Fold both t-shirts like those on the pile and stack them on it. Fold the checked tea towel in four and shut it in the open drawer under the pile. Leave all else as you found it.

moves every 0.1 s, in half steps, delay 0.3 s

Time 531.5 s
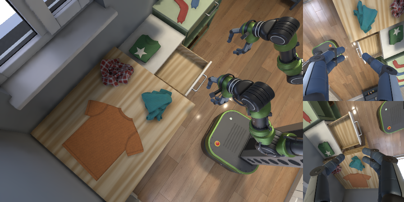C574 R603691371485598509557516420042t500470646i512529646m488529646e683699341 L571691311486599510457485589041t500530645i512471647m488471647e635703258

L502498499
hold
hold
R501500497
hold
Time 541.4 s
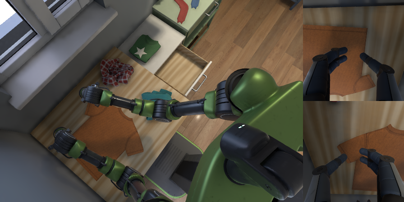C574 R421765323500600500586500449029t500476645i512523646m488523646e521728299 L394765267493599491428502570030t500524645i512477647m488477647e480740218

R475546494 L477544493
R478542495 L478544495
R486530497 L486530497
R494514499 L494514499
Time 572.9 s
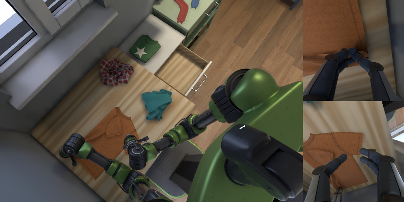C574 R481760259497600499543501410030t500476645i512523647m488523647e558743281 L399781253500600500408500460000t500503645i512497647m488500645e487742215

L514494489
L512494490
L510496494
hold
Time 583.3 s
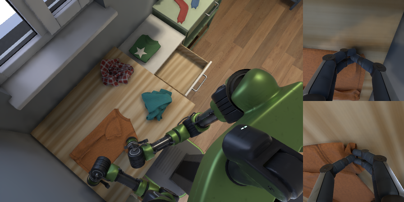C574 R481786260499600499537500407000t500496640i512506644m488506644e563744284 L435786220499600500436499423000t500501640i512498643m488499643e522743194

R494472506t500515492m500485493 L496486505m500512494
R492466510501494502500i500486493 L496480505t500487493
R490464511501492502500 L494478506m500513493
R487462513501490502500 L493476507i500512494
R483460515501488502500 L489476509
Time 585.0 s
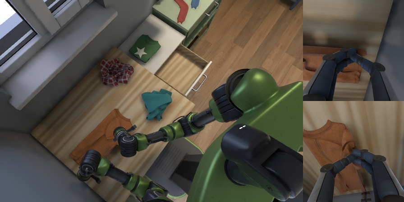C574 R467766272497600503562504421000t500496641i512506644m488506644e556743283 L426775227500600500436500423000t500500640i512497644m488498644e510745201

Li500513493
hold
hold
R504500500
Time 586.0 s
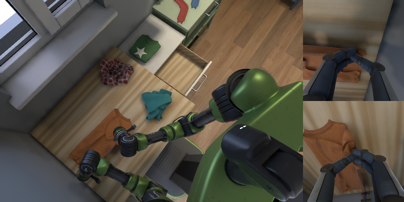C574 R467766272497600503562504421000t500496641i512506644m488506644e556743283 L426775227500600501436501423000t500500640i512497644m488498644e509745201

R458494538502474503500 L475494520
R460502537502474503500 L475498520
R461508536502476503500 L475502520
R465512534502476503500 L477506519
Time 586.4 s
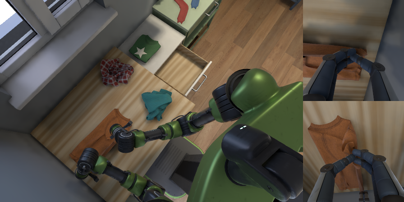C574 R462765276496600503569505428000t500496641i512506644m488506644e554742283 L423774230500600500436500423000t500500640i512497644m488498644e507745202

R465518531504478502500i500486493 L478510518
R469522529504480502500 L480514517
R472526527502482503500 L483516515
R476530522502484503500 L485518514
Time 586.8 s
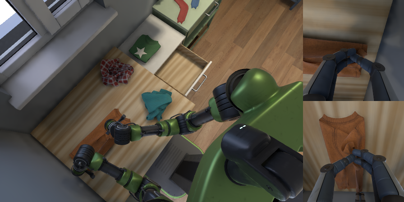C574 R455766283495600504579507440000t500497641i512506644m488506644e551742285 L418775233500600500436500423000t500500640i512497644m488498644e502744205

R479532520502486503500 L487516513
R483532518501488502500 L489518509
R486532516501490502500 L491518508
R489530512501490502500 L493518507
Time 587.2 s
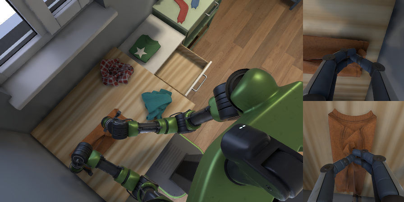C574 R449771287493600505585509449000t500497641i512506644m488506644e551742286 L415778236500600500436500423000t500500640i512497644m488498644e499744207

R491528508 L494516506
R494526506501494502500i500486493 L498514504
R496522505 L499512503
R498516504 L499508503
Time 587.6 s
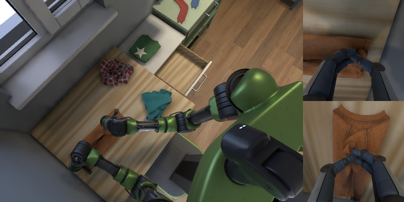C574 R447776290492600505588509454000t500497641i512506644m488506644e551742287 L413781237500600500436500423000t500500640i512497644m488498644e497744208

hold
hold
L502498499
hold
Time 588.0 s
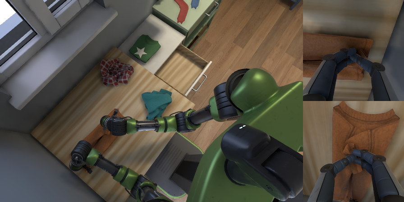C574 R445781291492599506589510456000t500497641i512506644m488506644e551742287 L412783238500600500436500423000t500500640i512497644m488498644e497744208

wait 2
R503498501
Rt500512494i500489495m500488494 Lt500490494i500510495m500511494
R499498503t500498500i500501499m500500499 Lt500504500i500497499m500498499
R498498504t500483504i500515502m500514502 Lt500520505i500483503m500484502
R496498505t500477505i500518502m500518502 Lt500522505i500483502m500481502
R496500505t500476504i500520502m500519502 Lt500522505i500481503m500482503
R496500505t500488502i500511501m500511501 Lm500487502
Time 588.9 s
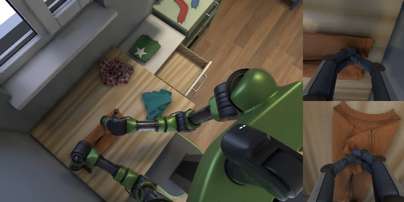C574 R445781291491599506589510456000t500496641i512506644m488507645e551742287 L412783238500600500436500423000t500501640i512497644m488497644e497744208

R496498505i500505500 Lm500492501
R496498505m500501500
R496498505t500501500
R496498505 Lt500501500i500499500
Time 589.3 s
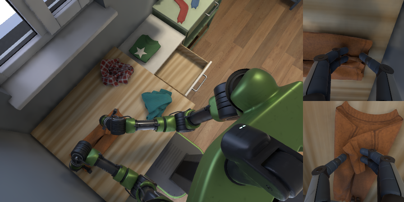C574 R444781292491599506589510456035t500473645i512525646m488525647e550741288 L412783238500600500436500423028t500524645i512478646m488479646e497744208

R496498505
R496498505
R494498506
R491498508 L503494501
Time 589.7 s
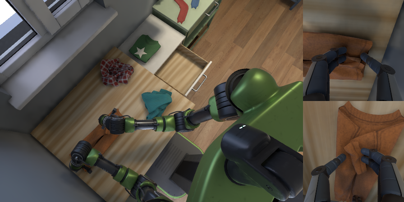C574 R443781293491599506589510456035t500473646i512526646m488526647e549741288 L412783238500600500436500423034t500526646i512475647m488475647e497744208

R489498512 L503492501
R487498513 L503490501
R487498513 L502490499
R484496512 L502490499
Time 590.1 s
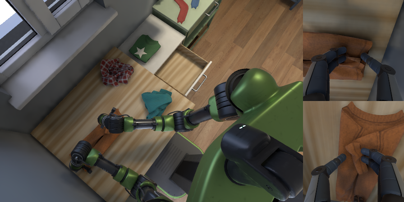C574 R442781294491599506589510456035t500473646i512526646m488526647e547741288 L412783238500600500436500423034t500527646i512475647m488475647e497744208

R485496514 L502490499
R485496514 L503490501
R490498511 L503490501
R494498506
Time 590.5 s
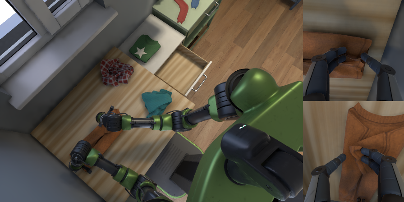C574 R439781296491599506589510456035t500473646i512526646m488526647e545740288 L412782238500600500436500423035t500527646i512475647m488475647e497744208

hold
hold
hold
hold
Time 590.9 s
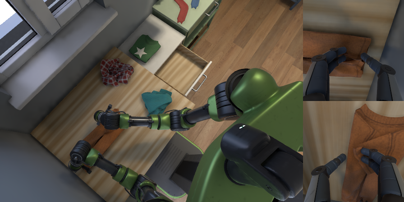C574 R437780298491599506589510456035t500473646i512526646m488526647e543739289 L412780238500600500436500423035t500527646i512475647m488475647e496744209

R503474501 L500486500
R503450501 L500472500
R508434505 L500462500
R516434511 L501464502
R532438525498506501500 L501470502
R546444540496512500500 L498476504
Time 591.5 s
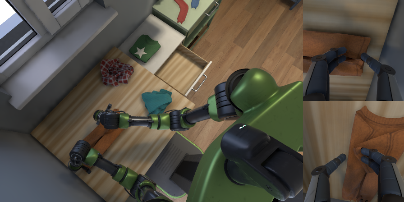C574 R437777298491599506589510456035t500473646i512526646m488526647e542739289 L412778238500600500436500423035t500527646i512475647m488475647e496744209

R560450554494516501500 L497480502
R569454561492516503500 L495484503
R574456565492516503500 L495486503
R574456565494518501500 L495486503
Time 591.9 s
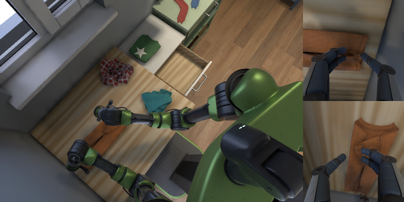C574 R441766301491599505588510453035t500473646i512526646m488526647e544740290 L412773238500600500436500423035t500527646i512475647m488475647e494744210

R574456565494518501500 L495486503
R574456565494518501500 L493488504
R574456565494518501500 L493488504
R574458565494516501500 L493488504
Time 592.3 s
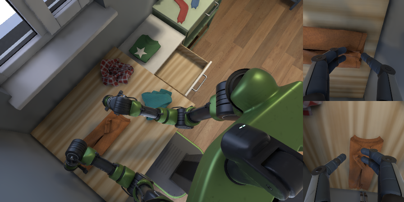C574 R453758312489599501583509444035t500473646i512526646m488526647e551742292 L410771239500600500436500423035t500527646i512475647m488475647e492743211

R574456565494516501500 L495486503
R574456565494518501500 L495486503
R574456565493518500500 L495486503
R574458565493518500500 L495488503
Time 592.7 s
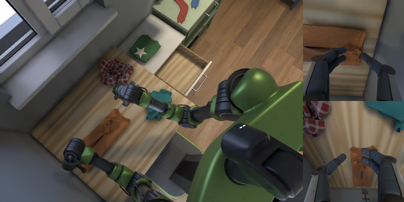C574 R466751324488599498576508435035t500473646i512526646m488526647e556743294 L409769240500600500436500423035t500527646i512475647m488475647e490743212

R574456565494516501500 L495488503
R574456565494516501500 L495488503
R574456565494518501500 L495486503
R570460560494518501500 L495488503
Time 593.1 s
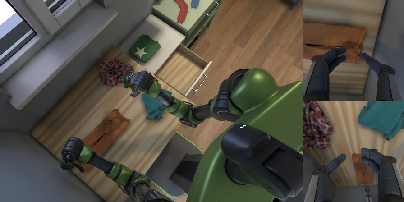C574 R478743335487599495569506427035t500473646i512526646m488526647e559743297 L408767240500600500436500423035t500527646i512475647m488475647e489742213

R550472542 L497490502
hold
R508494505
hold
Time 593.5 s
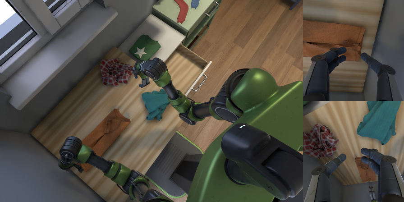C574 R491736346484598493560504420035t500473646i512526646m488526647e559743300 L407765241500600500436500423035t500527646i512475647m488475647e487742214

hold
hold
hold
hold
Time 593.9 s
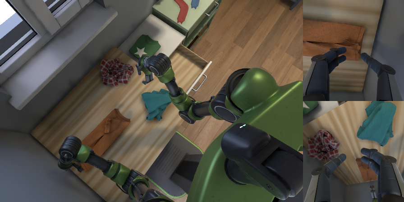C574 R494734349484598492559503419035t500473646i512526646m488526647e559743302 L406764241500600500436500423035t500527646i512475647m488475647e486742214

hold
R499498498
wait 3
L497516495502500499500
L495534492503500498500
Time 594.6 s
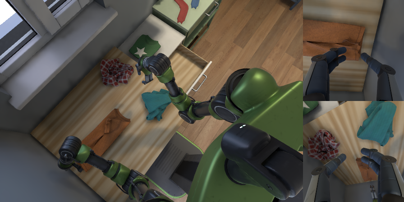C574 R494734349484598492559503419035t500473646i512526646m488526647e559743302 L406764241500600500436500423035t500527646i512475647m488475647e486742214

L493546488504498495500
L493548488
L493546488505500497500
L494544490
L496536490503500498500
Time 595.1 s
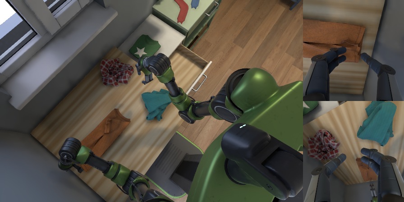C574 R494734349484598492559503419035t500473646i512526646m488526647e559743302 L405769240501600501436502423035t500527646i512475647m488474647e487742213

L499530494
L501524497
L502520499
L502518499
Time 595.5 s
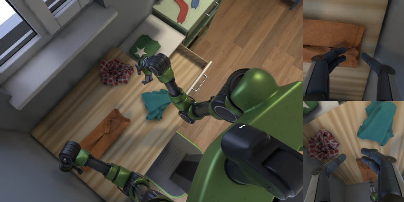C574 R494734349484598492559503419035t500473646i512526646m488526647e559743302 L404777239503600503436505423035t500527646i512475647m488474647e488742212

L502516499
hold
hold
hold
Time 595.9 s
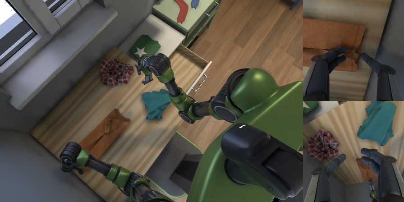C574 R494734349484598492559503419035t500473646i512526646m488526647e559743302 L404781238504600504436505423035t500527646i512475647m488474647e488742212

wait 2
L502500499
L502504499
L502506499
L502506499
L503506501
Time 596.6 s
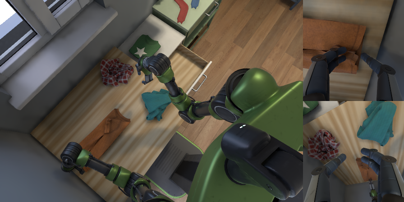C574 R494734349484598492559503419035t500473646i512526646m488526647e559743302 L404782238504600504436505423035t500527646i512475647m488474647e489743211

L503506501
L502506499
L500506500
L502506499
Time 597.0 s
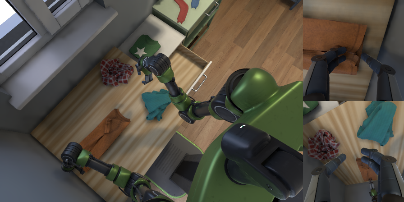C574 R494734349484598492559503419035t500473646i512526646m488526647e559743302 L404783238504600504436505423035t500527646i512475647m488474647e489743211

L502506499
L502506499
hold
hold
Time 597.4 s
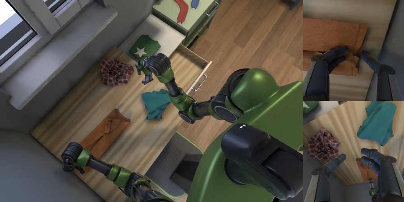C574 R494734349484598492559503419035t500473646i512526646m488526647e559743302 L404785238504600504436505423035t500527646i512475647m488474647e489743211

R502500499
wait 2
L503504501t500497499i500502499m500502499
L504504502t500489497i500508498m500508498
L504504502t500481493i500514496m500514496
L504504502t500476490i500519494m500519494
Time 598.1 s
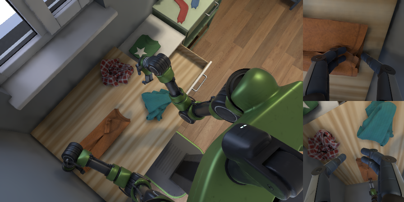C574 R494734349484598492559503419035t500473646i512526646m488526647e559743302 L404785238504600504436505423035t500527646i512475646m488475647e489743211

L504504502t500480491i500517494m500518494
L505502504t500487495i500513496m500513496
R502498499 L507502503i500510498m500510498
L507502503t500493498i500509498m500509498
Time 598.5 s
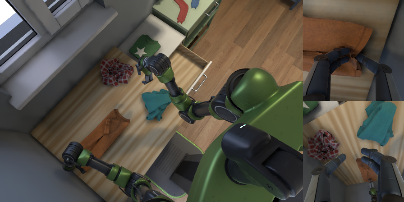C574 R494734349484598492559503419035t500473646i512526646m488526647e559743302 L404785239504600504436505423007t500510640i512486643m488486643e489743211

L507504503t500490496i500510497m500511497
L505504504i500510496
L505504504t500487495i500511496m500511496
L505504504t500487494m500512495
